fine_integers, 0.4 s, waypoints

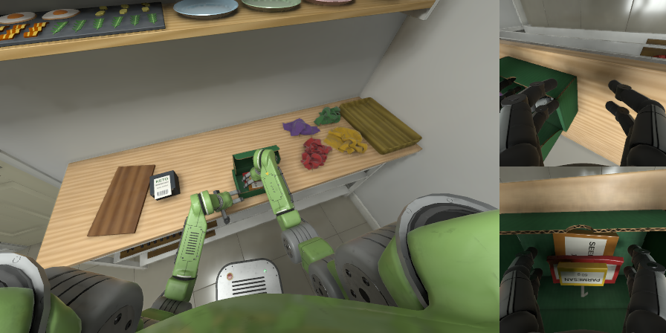R 528 -109 905, 21 3 -98, -16 99 0, 126, tips 18 -74 147, 18 74 147, -18 74 147, -18 -74 146. L 423 37 923, 38 -33 -87, -14 90 -40, 74, tips 18 45 147, 18 -45 147, -18 -46 147, -18 45 146. Base. Camera 101 -9 1665, 56 -7 -82, -13 -99 0
52776,-10856,90474,-2325,29201,213,12610,1845,-7419,14682,1842,7409,14667,-1842,7377,14652,-1842,-7407,14645,42334,3674,92320,-3025,27183,-5392,7422,1832,4502,14660,1842,-4520,14659,-1842,-4554,14673,-1842,4534,14641,0,0,0

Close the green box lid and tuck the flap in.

51078,-10964,96342,-2331,29118,170,12610,1845,-7443,14618,1842,7382,14602,-1842,7396,14686,-1842,-7409,14624,42273,3722,91658,-3064,27386,-5104,7467,1832,4521,14659,1842,-4550,14660,-1842,-3657,14742,-1842,4567,14642,10,-12,-5
